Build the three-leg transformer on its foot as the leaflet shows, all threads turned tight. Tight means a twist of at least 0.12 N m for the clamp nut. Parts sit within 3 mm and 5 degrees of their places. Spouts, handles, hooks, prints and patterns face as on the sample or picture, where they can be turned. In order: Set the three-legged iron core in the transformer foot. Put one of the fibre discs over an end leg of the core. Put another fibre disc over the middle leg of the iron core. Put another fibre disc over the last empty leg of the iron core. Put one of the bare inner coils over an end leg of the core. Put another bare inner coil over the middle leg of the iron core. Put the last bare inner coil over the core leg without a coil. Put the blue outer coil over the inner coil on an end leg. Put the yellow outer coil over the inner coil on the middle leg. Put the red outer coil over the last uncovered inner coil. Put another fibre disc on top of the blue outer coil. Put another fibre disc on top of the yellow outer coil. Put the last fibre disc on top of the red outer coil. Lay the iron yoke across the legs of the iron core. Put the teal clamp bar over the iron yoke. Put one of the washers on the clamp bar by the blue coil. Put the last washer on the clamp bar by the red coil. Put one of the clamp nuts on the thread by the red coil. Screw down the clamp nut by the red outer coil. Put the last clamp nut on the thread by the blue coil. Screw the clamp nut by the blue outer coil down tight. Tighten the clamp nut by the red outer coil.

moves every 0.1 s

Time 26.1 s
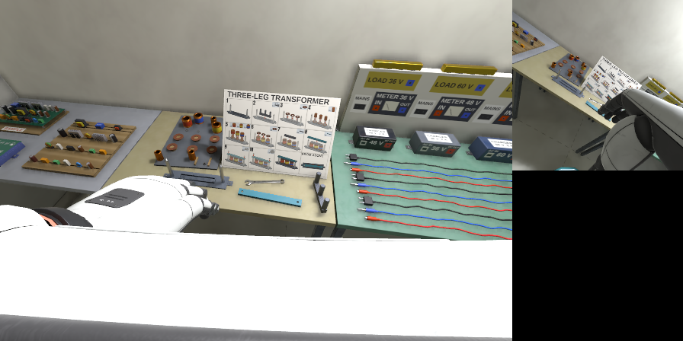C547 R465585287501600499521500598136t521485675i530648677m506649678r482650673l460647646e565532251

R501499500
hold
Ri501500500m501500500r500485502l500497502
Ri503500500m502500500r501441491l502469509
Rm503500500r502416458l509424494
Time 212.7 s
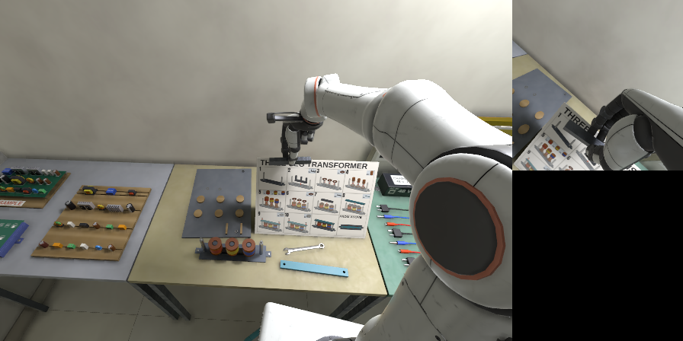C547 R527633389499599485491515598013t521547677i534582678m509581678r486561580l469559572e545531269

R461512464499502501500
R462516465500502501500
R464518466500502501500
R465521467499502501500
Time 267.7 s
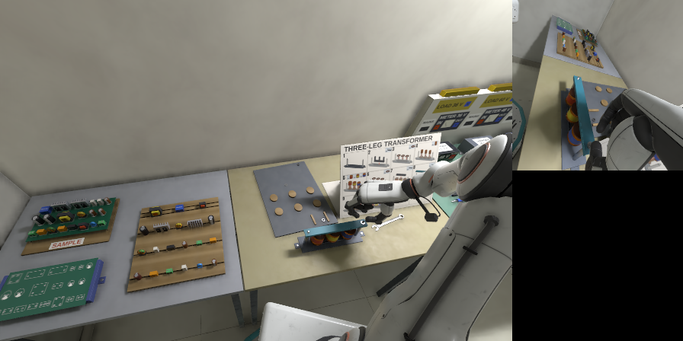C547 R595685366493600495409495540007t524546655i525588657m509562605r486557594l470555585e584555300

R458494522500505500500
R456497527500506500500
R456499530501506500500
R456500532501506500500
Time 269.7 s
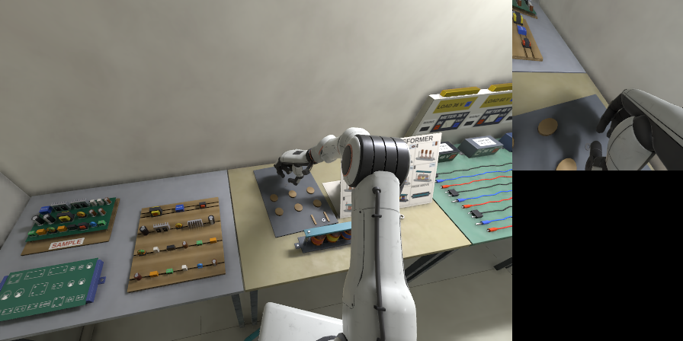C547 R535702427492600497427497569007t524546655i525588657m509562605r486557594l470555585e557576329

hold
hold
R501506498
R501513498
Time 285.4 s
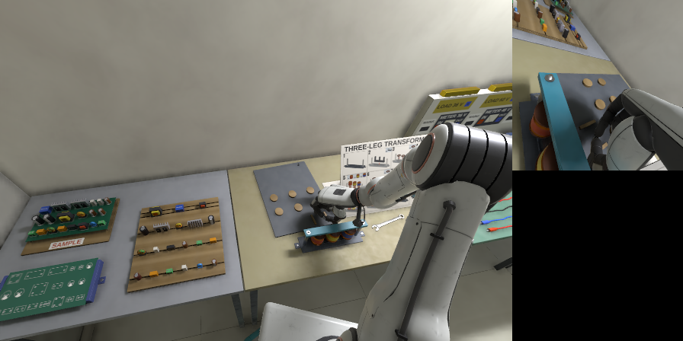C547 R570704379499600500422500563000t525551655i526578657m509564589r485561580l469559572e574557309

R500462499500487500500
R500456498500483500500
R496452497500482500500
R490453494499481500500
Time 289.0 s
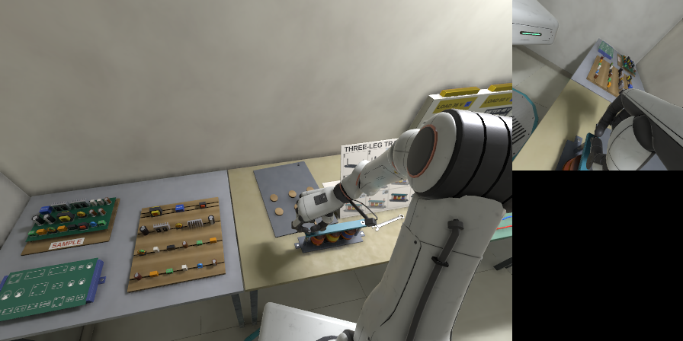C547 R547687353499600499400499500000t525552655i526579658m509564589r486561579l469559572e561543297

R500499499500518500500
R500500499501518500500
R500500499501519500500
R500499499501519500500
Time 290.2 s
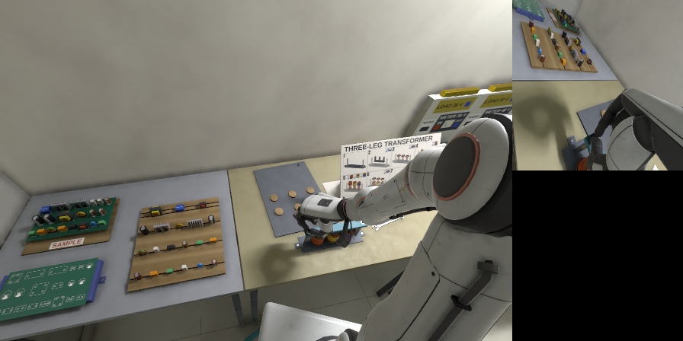C547 R548687354499600499425500566000t524552655i526579658m509564589r486561579l469559572e558536283

Rt501504498i501495498
Rt500501499i500498499
Rt500499500i500501500
Rt500499500i500502500
Rt500498500i500503500
R500499499t500495500i499507500m500499504r500499502l500499502
Rt500496500i499506499m500498509r501495505l501496504
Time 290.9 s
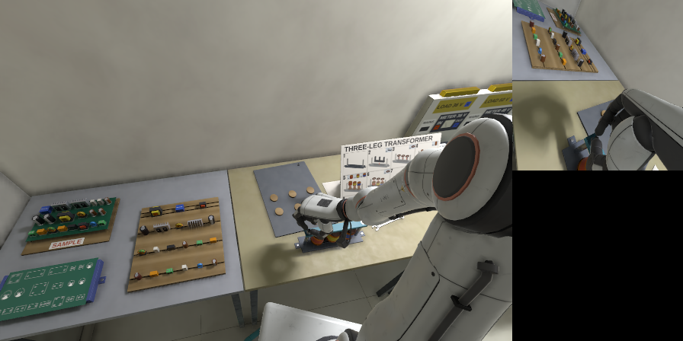C547 R547687354500600499425500566002t524549655i526582658m509563589r486561580l469559573e558536283

Rt500498500m500498512r500499507l500499506
Ri500501499m500499510r500499505l501499504
Rt500501500m500500503r500499503l500501505
Rm500500503r500501505l501498506
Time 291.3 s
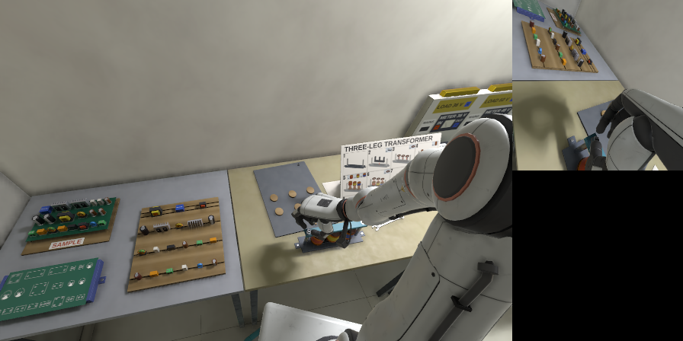C547 R547687354500600499425500566005t524547655i525586657m509561601r486558587l469557579e558536283

Rm500500503r499501505
Rr499501504l501499504
Rm499501503r500499502
Rr500499502
hold
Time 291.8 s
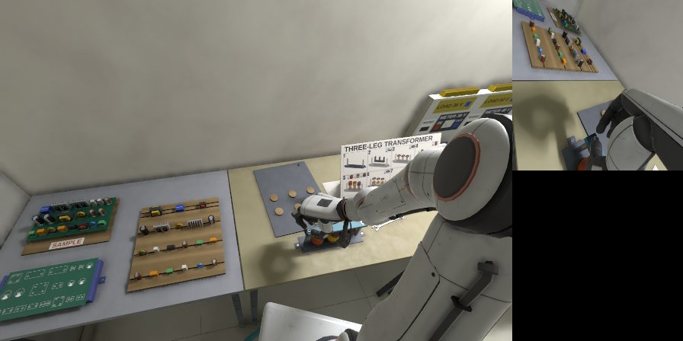C547 R547687354500600499425500566005t524548655i525586657m509561605r486558592l470555585e558536283

R501501499502500501500i500499500r500499501
R501503499502500502500r500499501
R498504494501500502500
R495504490
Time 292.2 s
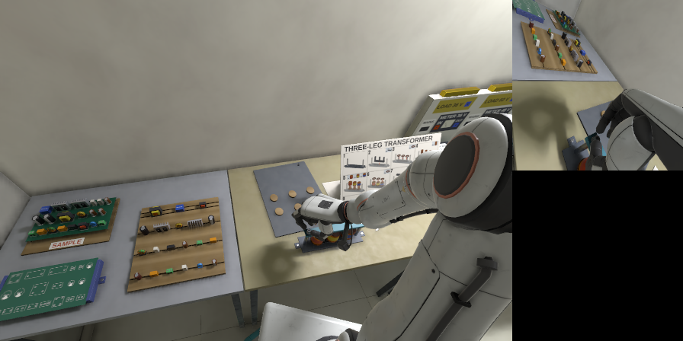C547 R547688353497600501425497566005t524548655i525586657m508562605r486557594l470555585e558537284

R498502489
R505500492501499500500
R508500500500498500500
R508500509500498500500
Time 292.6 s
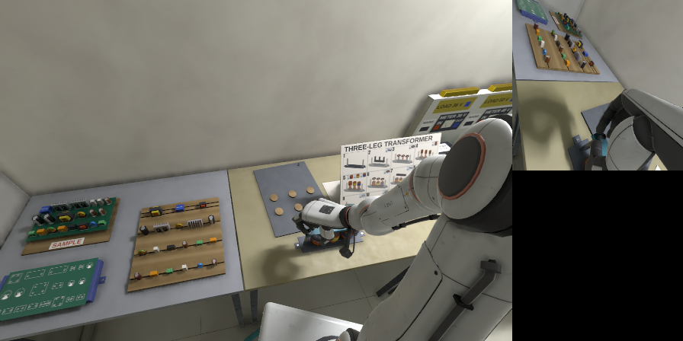C547 R548689350497600502424497565005t524548655i525586657m508562605r486557594l470555585e559537284

R510500512500498500500
R512500511500498500500
R501500512
R489499512500499500500i500497499
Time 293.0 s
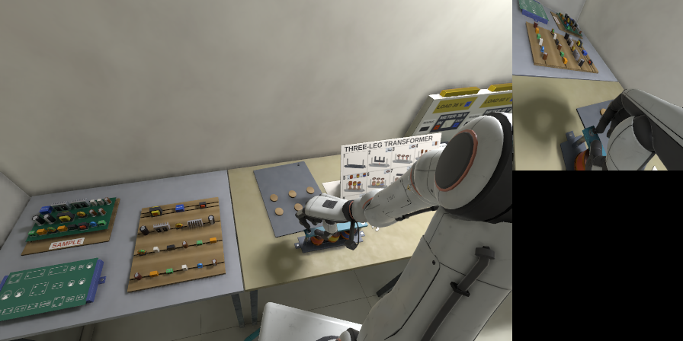C547 R550689356497600502422496563005t524548655i525586657m508562605r486557594l470555585e561538287

R486499502500498499500i500499500
R490499491500498500500
R491499487
R490499487500499501500
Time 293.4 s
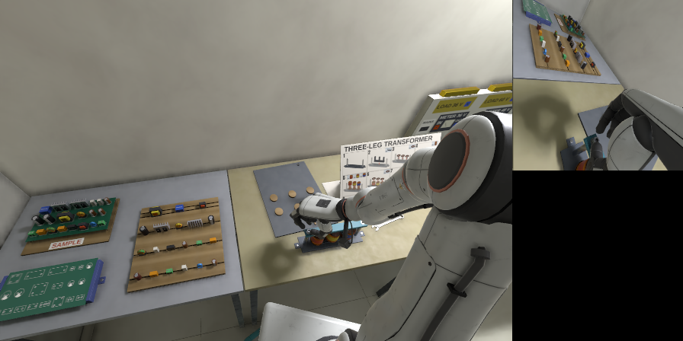C547 R546689354497600501421497561008t522545656i525586657m508562605r486557594l470555585e559538287

R499499486500498500500t503504499
R511500487t502504499
R514500497500498500500
R510500508t500499500
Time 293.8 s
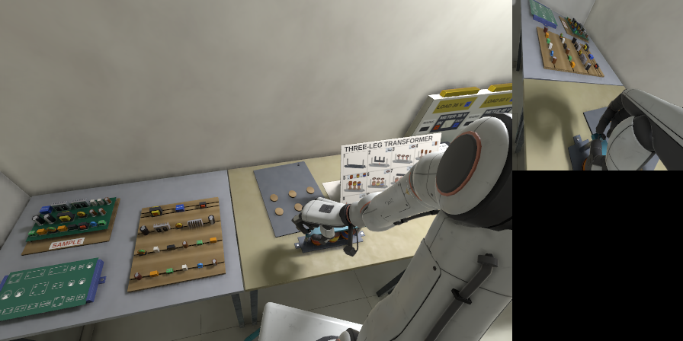C547 R548689351497600502419497558004t525549655i525586657m508562605r486557594l470555585e560537285

R509500512500498500500
R510499512t499499500i500498499
R500499512500499500500
R487499511500498500500
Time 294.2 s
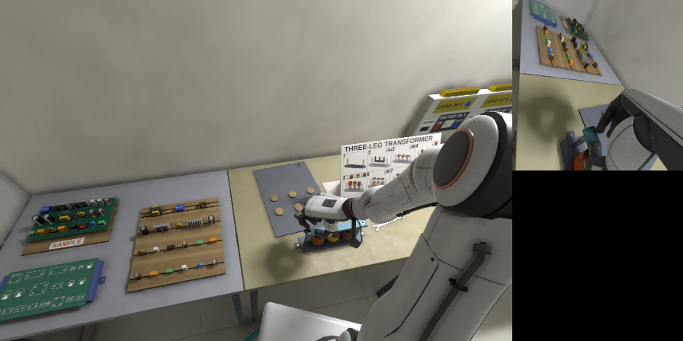C547 R550689356497600501418497557005t524548655i525586657m508562606r486557594l470555585e561539289

R486499501500498500500
R491499490
R492499486500499500500
R491500486500498500500t503503500
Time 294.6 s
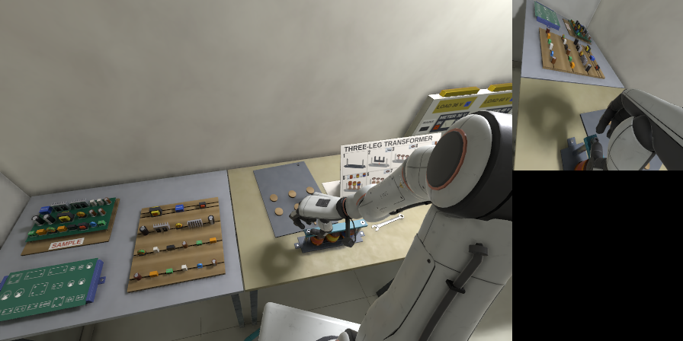C547 R546689354497600501416497555008t522545655i525586657m508562605r486557594l470555585e559538288

R500500486
R512500488500498501500t503504499
R514500498t501501499
R509500509500498500500t499500500
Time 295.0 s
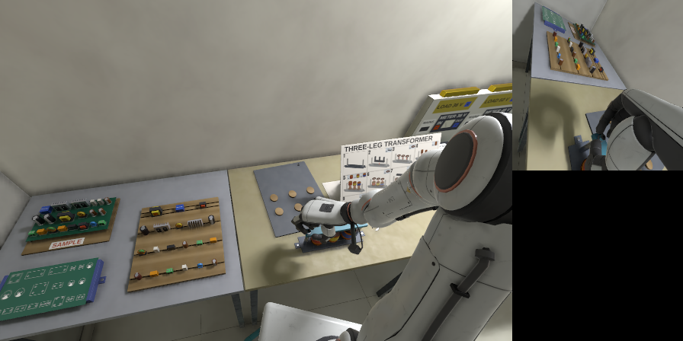C547 R548689351496600501415496552004t526549655i525586657m508562605r486557594l470555585e561538287

R508500512t499499500
R509499512500499499500
R500499512500499500500
R487499510500498500500
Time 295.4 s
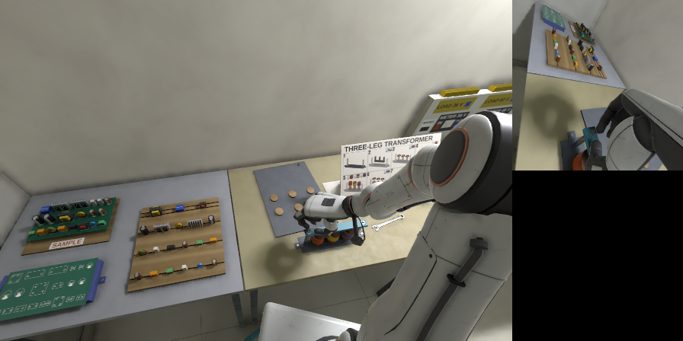C547 R550689356497600501414497550005t524548655i525586657m508562606r486557594l470555585e562540290

R486499500500498500500
R492499489501498500500
R493499485
R492500485500499501500
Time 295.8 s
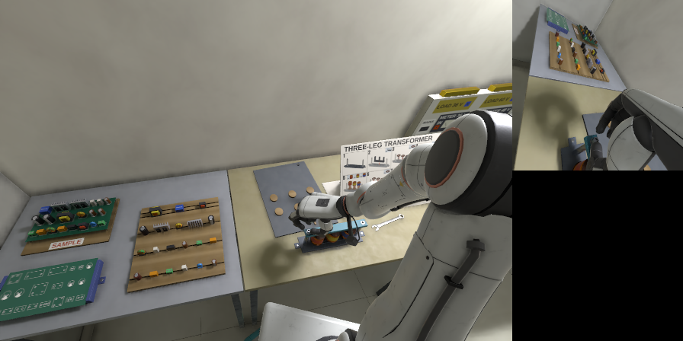C547 R546689354497600501412497548008t522545655i525586657m508562605r486557594l470555585e560539289

R501500486500498500500t503504499
R513500490500498500500t502504499
R514500499t501501500
R508500509499498500500t499500500
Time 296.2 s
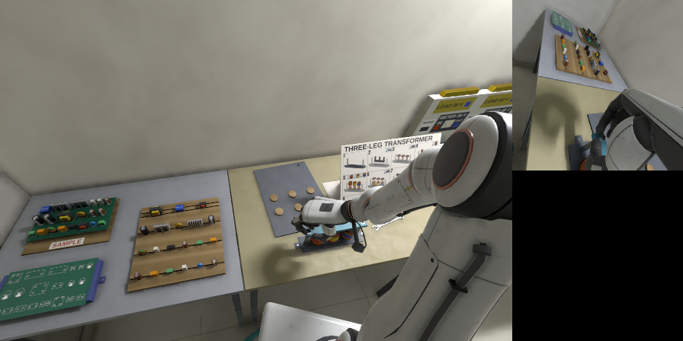C547 R548689351496600501411496546004t525549654i525586657m508562605r486557594l470555585e562539288

R507499513
R508499513500498500500
R499499511
R487500509500499500500
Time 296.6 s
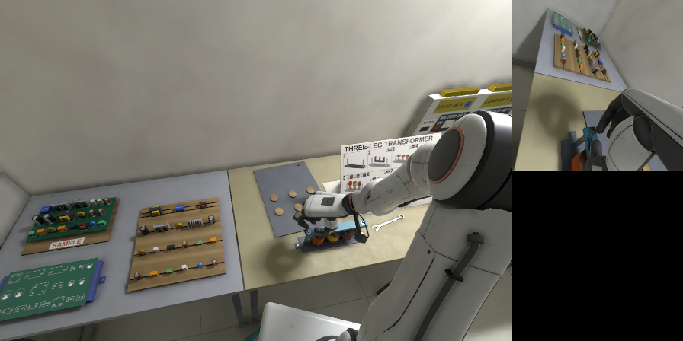C547 R550689356496600501410496543004t524548654i525586657m508562606r486557594l470555585e562541292

R485500499500498499500
R492499489501498500500
R494498484
R493500484500499501500t503502500
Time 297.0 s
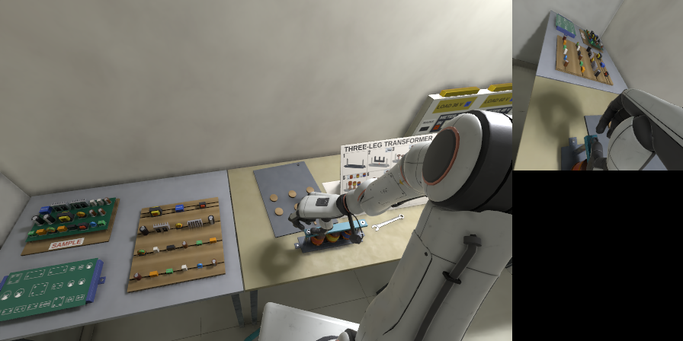C547 R546689354497600501409497541007t522545655i525586657m508562605r486557594l470555585e560540290

R502500486500498500500
R513500491t502503499
R514500500500498500500
R508500509
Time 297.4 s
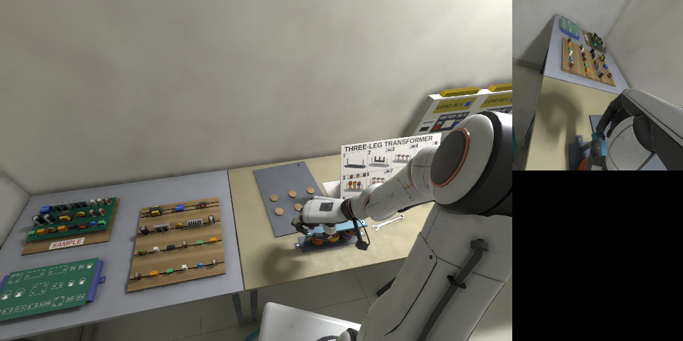C547 R549689351496600501408496539004t525548654i525586657m508562605r486557594l470555585e562540290

R506500513499498500500t499500500
R507499514
R497499512500499500500
R486499508501498500500t500499500i500498499
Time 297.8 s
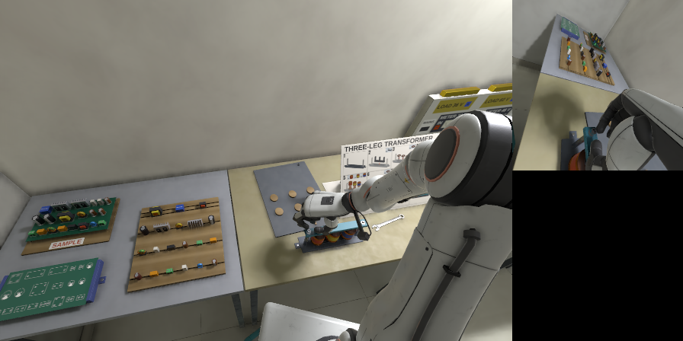C547 R549689356496600500407496536004t524548654i525586657m508562606r486557594l470555585e563542293

R486499498
R493499488500498500500
R494499484
R494500484500499500500t502502500
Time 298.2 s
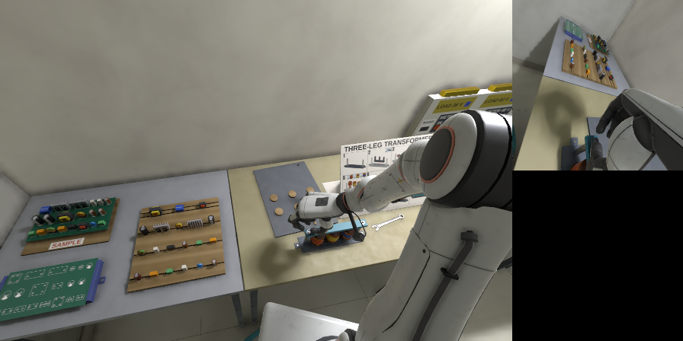C547 R545689354497600500406497534008t522545655i525586656m508562605r486557594l470555585e561541292

R503500486500498500500t503504500
R515500491
R514500502500499500500t500501500
R506500510500498500500i501500500
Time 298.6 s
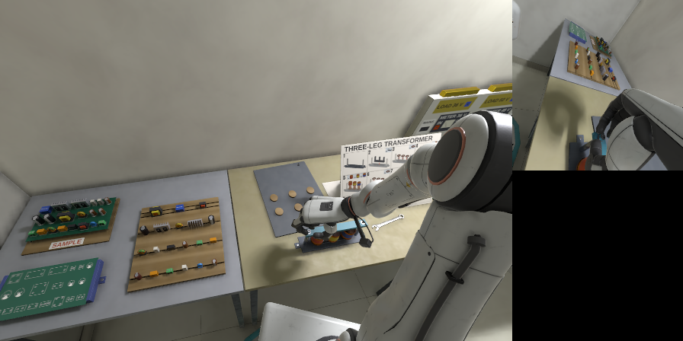C547 R549689351496600501405496532004t525549655i525586656m508562605r486557594l470555585e562541291

R505500514t499499500
R506499514500498500500i500499500
R496499511
R485500506500499500500i499498500
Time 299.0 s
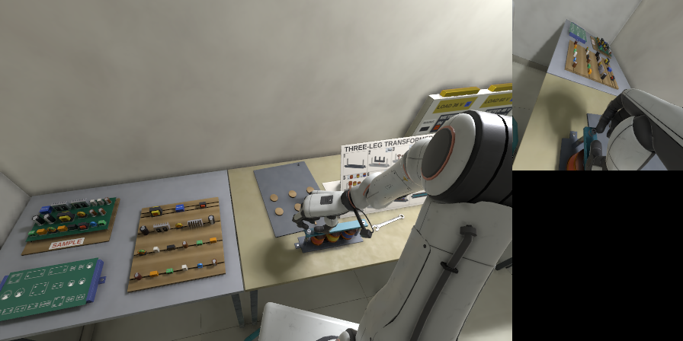C547 R549689356496600500404496529005t524548655i526586657m508562606r486557594l470555585e563543294

R486499497500498500500
R494498489
R496499484500498500500
R495500483t503502499
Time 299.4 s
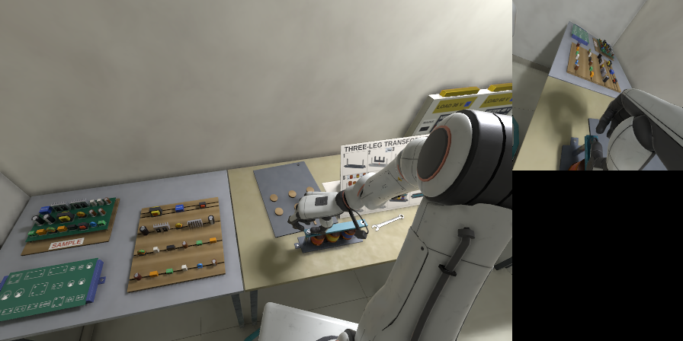C547 R545689354497600500404497526007t522545655i525586657m508562605r486557594l470555585e561541293

R504500487500499500500t503503499
R515500493500498500500t502504499
R514500502t500501500
R505500509500499500500
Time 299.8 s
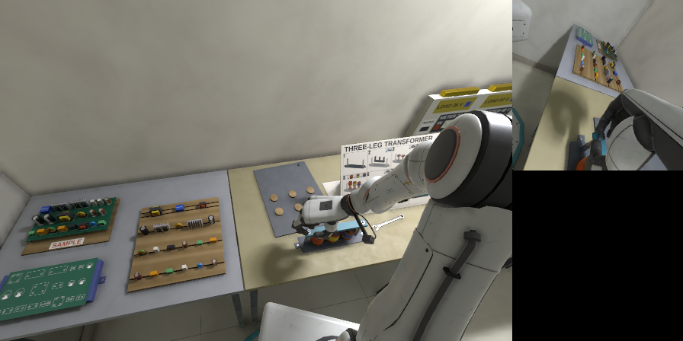C547 R549689351497600500403497524004t525549654i525586657m508562605r486557594l470555585e563541293

R500500508500499500500
R501500504
Ri501499499
hold
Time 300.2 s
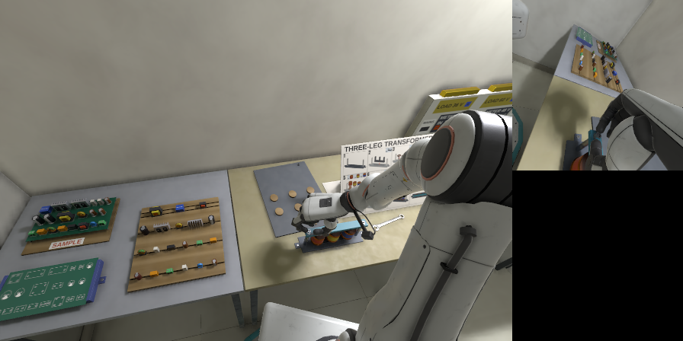C547 R549689353496600500403497523005t525548655i525587657m508562606r486557594l470555585e563542294

Ri500498499
R501499500i499498499
R504499505500499500500
R505499510i499497499
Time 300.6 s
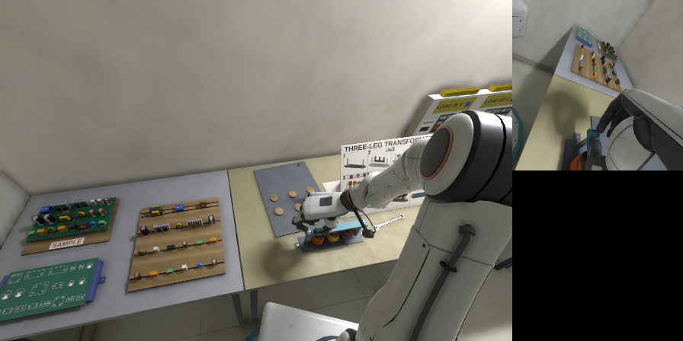C547 R550689355497600500403497522005t525548655i525587657m508562606r486557594l470555585e563543295

R496500510500499500500
R484500505500498500500
R486499496i501499500
R495499488501498500500i501500500
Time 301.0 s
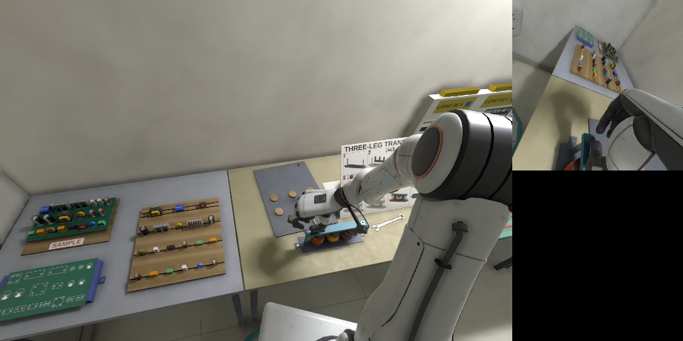C547 R546689356497600500402497520005t523547655i526585656m508562605r486557594l470555585e562543296

R497499483
R496500483500498501500
R505500487
R516500494500499500500t502503499i499500500
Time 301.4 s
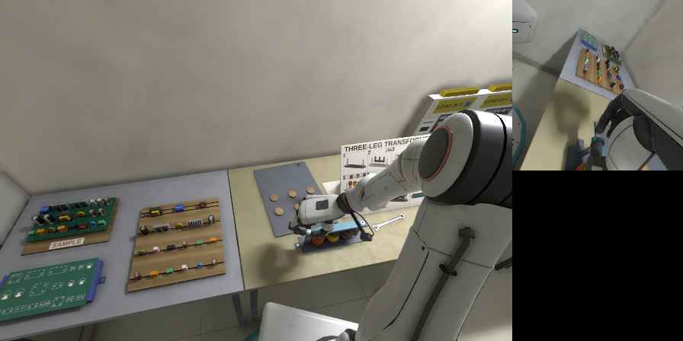C547 R547689351496600500402496518005t524548655i526585656m508562606r486557594l470555585e562542294

R514500503500499500500t500501500
R505500511500498500500
R502500515500498499500t499499500
R503499515500498499500
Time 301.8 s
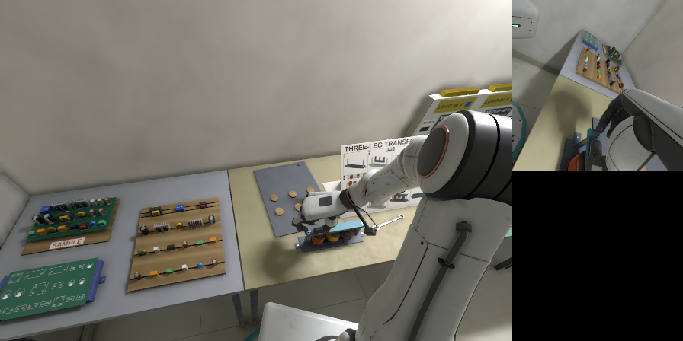C547 R550689355497600500401497515005t524548655i525587657m508562606r486557594l470555585e564543296

R494499510500498500500
R484499504
R487499494500499500500
R496499487500498500500
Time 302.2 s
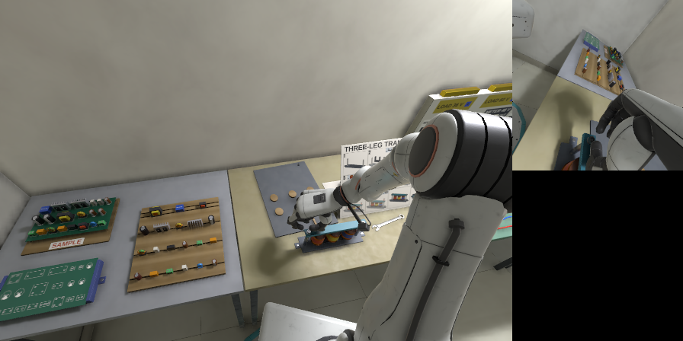C547 R545689355497600500401497512006t523546655i525586657m508562606r486557594l470555585e562544297

R498499483t501501500
R497500484500498501500
R506500487t503503500
R516500495500499500500t502504499
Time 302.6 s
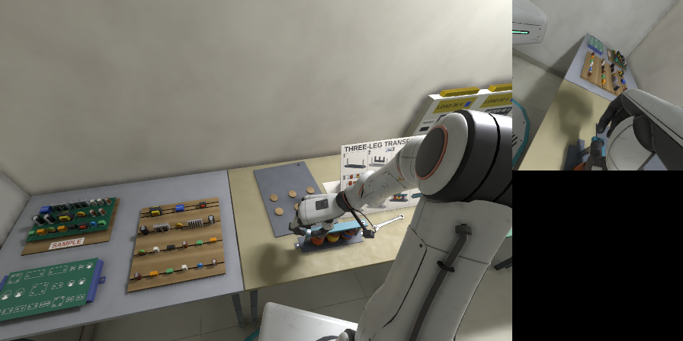C547 R547689350496600500401496510005t525548655i525586657m508562606r486557594l470555585e562543295

R513500504500498500500t501501500
R504500511
R502500515500498499500t500499500
R503500515500498499500
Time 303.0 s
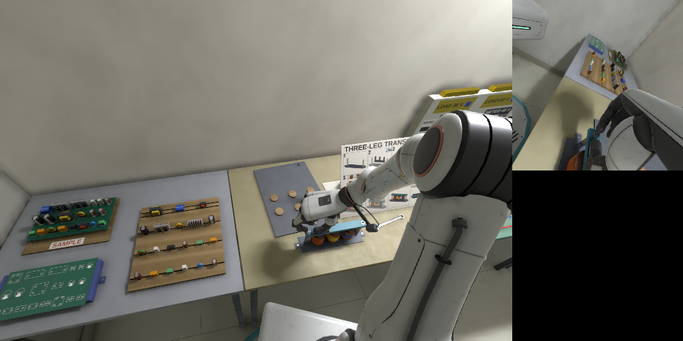C547 R549689355497600500400497507005t525548655i525587657m508562606r486557594l470555585e564544298

R494500509t499500500
R484499502500499500500
R487498494501498500500
R496499487501498500500
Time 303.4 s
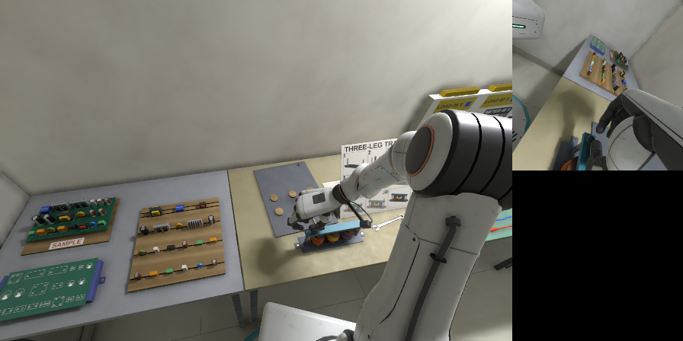C547 R545689356497600500400497505005t523548655i525586657m508562606r486557594l470555585e562545298

R499500483500498501500t501500500
R498500483
R507500488499499500500t504502499i501500500
R516500495500498500500t502503499
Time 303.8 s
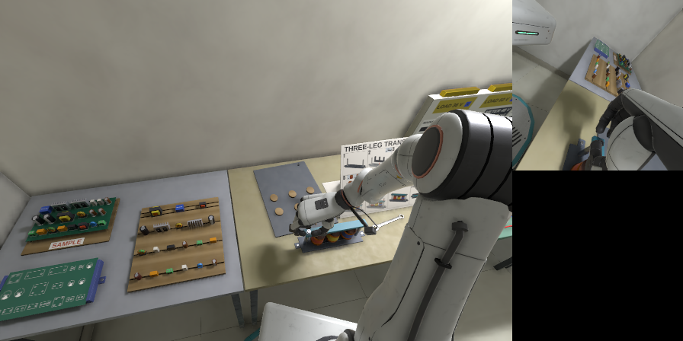C547 R547689351497600500400497502005t525547655i526586657m508562606r486557594l470555585e562543296

R513500505
R503500511500499500500t499500500
R500500514500498500500i499499499
R501499515500498499500
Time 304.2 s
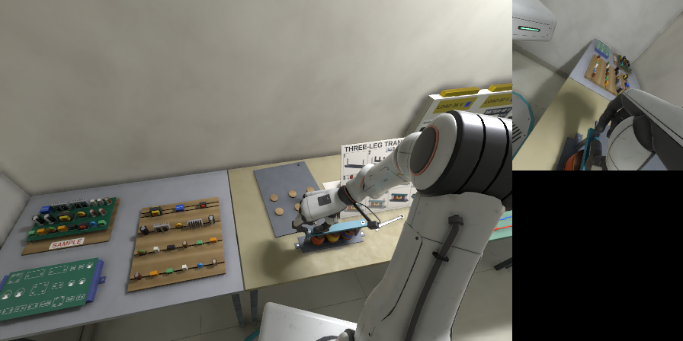C547 R549689355496600500400496500006t524548654i526587657m508562606r486557594l470555585e564545299

R493500509500498499500i499498499
R483499501500498500500i499498500
R487499492
R498499487500499500500i500499500
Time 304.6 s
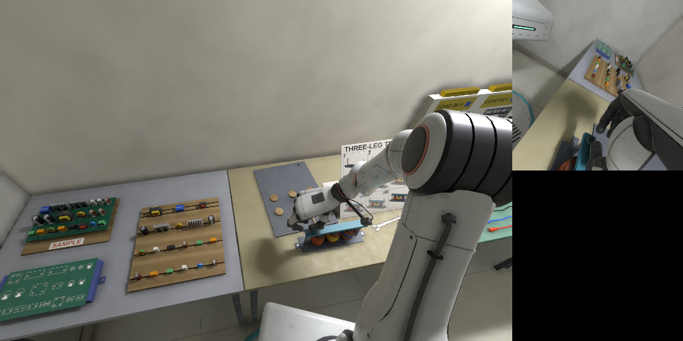C547 R545689355497600499400497497006t522546655i525586657m508562605r486557594l470555585e561546300

R501499483500498501500t501501500
R500500483
R507500488500499500500t503503500
R516500497500498500500t503504499
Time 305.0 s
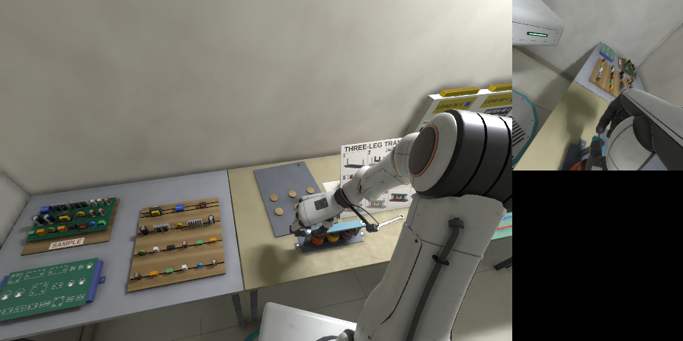C547 R547689350497600500400497494005t525548655i525586657m508562605r486557594l470555585e562544298

R513500506t501501500
R503500511500498500500
R499500515500498499500t499499500
R500499516
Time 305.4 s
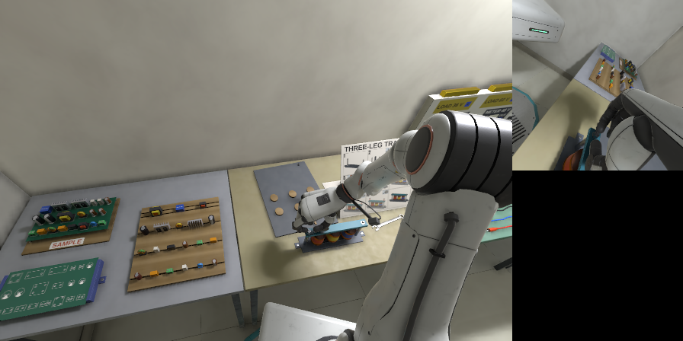C547 R549689355497600499400497492005t525548655i525587657m508562606r486557594l470555585e563546301

R492499508500499500500
R483499499500498500500
R488499492i501499500
R499499487501498500500
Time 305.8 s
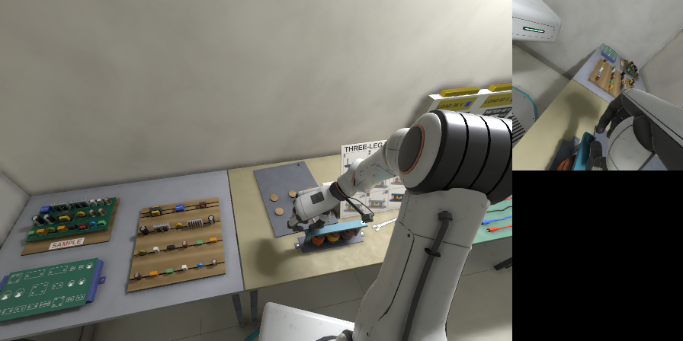C547 R545689355497600499401497490006t523546655i526586657m508562605r486557594l470555585e561546301

R502499483
R501499483500499501500t502502500
R508500489499498500500i499500500
R516501498t502504499
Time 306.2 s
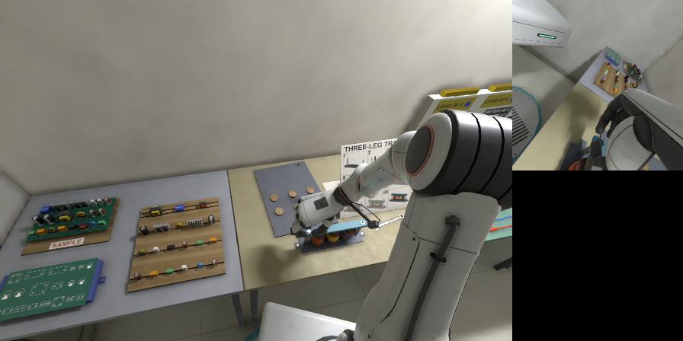C547 R548689351497600499401497487005t524548655i526585657m508562606r486557594l470555585e562545299

R512500507500499500500
R502500512500498500500t500500499
R498500515t499499500
R498499515500498500500
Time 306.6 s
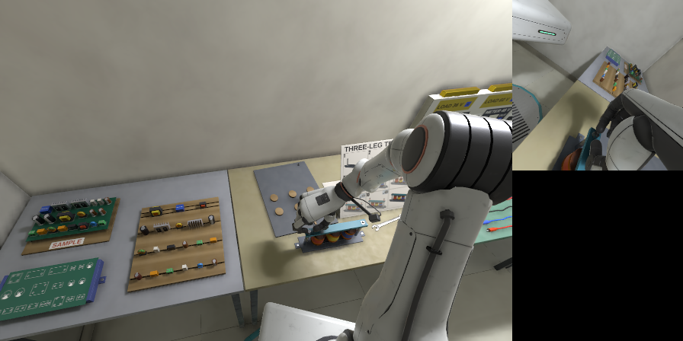C547 R549689355497600499401496484005t524548654i525587657m508562606r486557594l470555585e563547302

R492499508
R483499499500499500500i500498499
R488499491500498500500i500499499
R500499486
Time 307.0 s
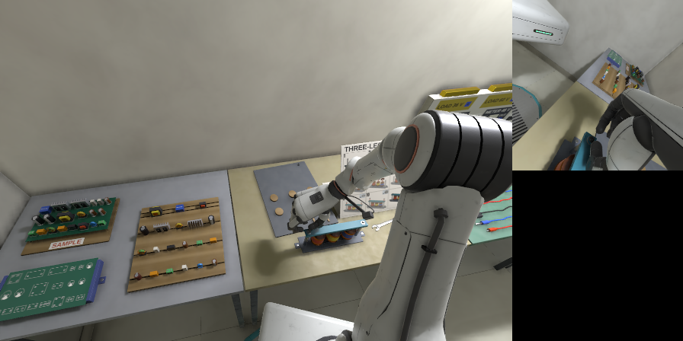C547 R545689355497600499402497481006t523546655i525586656m508562606r486557594l470555585e561547303

R503499483500499500500
R502499483500499500500t503502499
R509500490500498500500
R517500500500498501500t502504499
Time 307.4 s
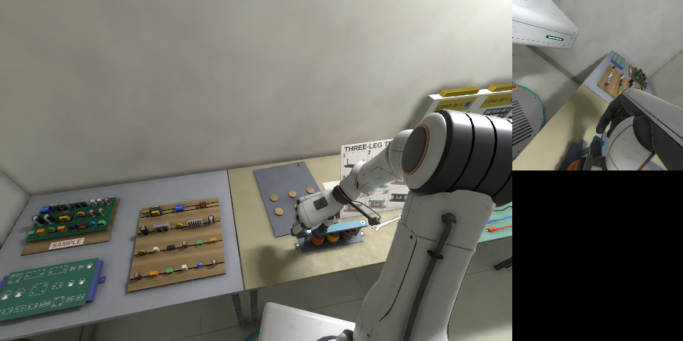C547 R548689350497600499402497479005t525547654i526585656m508562606r486557594l470555585e562546300

R511500508t500501500
R500500512500498500500
R497500515500498499500
R499499517500498499500i499499500
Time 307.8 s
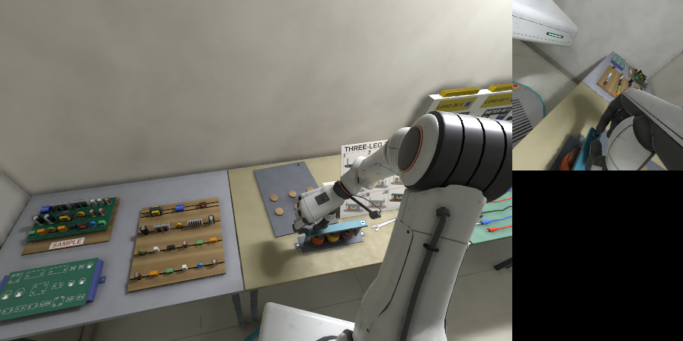C547 R549689356496600498403496477005t525548654i525587656m508562606r486557594l470555585e563548303

R496500509
R492500502i500498500
R493499499i500499500
Ri501499500
